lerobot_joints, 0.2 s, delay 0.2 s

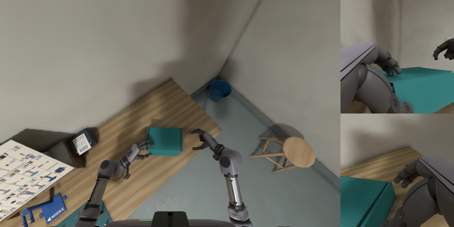R joints -29 10 126 52 -53 6, 326 -141 121, 1 74 -67, 100 4 5, 77, tips 15 1 125, 25 92 126, 5 93 125, -11 40 66, -27 38 60. L joints -30 19 101 121 -48 -76, 278 124 73, 21 -82 -52, -78 18 -60, 59, tips 15 -10 125, 24 -81 125, 5 -88 125, -11 -40 65, -27 -37 59. Torso joints 684. Base. Head 0 69. Camera 216 0 851, 36 0 -93, 0 -100 0
{"right_j1.pos": -28.7, "right_j2.pos": 9.5, "right_j3.pos": 125.5, "right_j4.pos": 52.4, "right_j5.pos": -53.0, "right_j6.pos": 5.9, "right_grip.pos": 80, "right_thumb_x.pos": 15.2, "right_thumb_y.pos": 0.9, "right_thumb_z.pos": 124.6, "right_index_x.pos": 24.6, "right_index_y.pos": 92.3, "right_index_z.pos": 126.1, "right_middle_x.pos": 5.0, "right_middle_y.pos": 92.9, "right_middle_z.pos": 125.4, "right_ring_x.pos": -11.3, "right_ring_y.pos": 40.1, "right_ring_z.pos": 66.1, "right_little_x.pos": -27.0, "right_little_y.pos": 37.6, "right_little_z.pos": 60.0, "left_j1.pos": -30.2, "left_j2.pos": 19.0, "left_j3.pos": 101.4, "left_j4.pos": 121.0, "left_j5.pos": -47.9, "left_j6.pos": -76.1, "left_grip.pos": 61, "left_thumb_x.pos": 15.2, "left_thumb_y.pos": -10.3, "left_thumb_z.pos": 124.7, "left_index_x.pos": 23.6, "left_index_y.pos": -80.8, "left_index_z.pos": 125.0, "left_middle_x.pos": 5.0, "left_middle_y.pos": -87.9, "left_middle_z.pos": 125.2, "left_ring_x.pos": -11.3, "left_ring_y.pos": -39.9, "left_ring_z.pos": 64.9, "left_little_x.pos": -26.9, "left_little_y.pos": -37.0, "left_little_z.pos": 58.8, "t1.pos": 684.0, "forward.pos": 0.0, "left.pos": 0.0, "turn_left.pos": 0.0, "pan.pos": 0.1, "tilt.pos": 68.8}

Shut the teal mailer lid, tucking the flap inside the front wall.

{"right_j1.pos": -29.0, "right_j2.pos": 10.2, "right_j3.pos": 125.7, "right_j4.pos": 52.9, "right_j5.pos": -52.6, "right_j6.pos": 6.2, "right_grip.pos": 80, "right_thumb_x.pos": 14.5, "right_thumb_y.pos": 1.4, "right_thumb_z.pos": 124.1, "right_index_x.pos": 24.6, "right_index_y.pos": 92.1, "right_index_z.pos": 125.1, "right_middle_x.pos": 5.0, "right_middle_y.pos": 92.7, "right_middle_z.pos": 125.4, "right_ring_x.pos": -11.3, "right_ring_y.pos": 40.1, "right_ring_z.pos": 66.2, "right_little_x.pos": -27.0, "right_little_y.pos": 37.5, "right_little_z.pos": 60.1, "left_j1.pos": -30.2, "left_j2.pos": 18.6, "left_j3.pos": 101.5, "left_j4.pos": 119.3, "left_j5.pos": -47.6, "left_j6.pos": -74.7, "left_grip.pos": 48, "left_thumb_x.pos": 13.8, "left_thumb_y.pos": -9.6, "left_thumb_z.pos": 124.4, "left_index_x.pos": 23.5, "left_index_y.pos": -81.1, "left_index_z.pos": 125.1, "left_middle_x.pos": 5.0, "left_middle_y.pos": -68.8, "left_middle_z.pos": 123.9, "left_ring_x.pos": -11.4, "left_ring_y.pos": -40.0, "left_ring_z.pos": 65.9, "left_little_x.pos": -27.2, "left_little_y.pos": -37.0, "left_little_z.pos": 58.9, "t1.pos": 683.4, "forward.pos": 0.2, "left.pos": 0.0, "turn_left.pos": 0.0, "pan.pos": 0.0, "tilt.pos": 68.8}
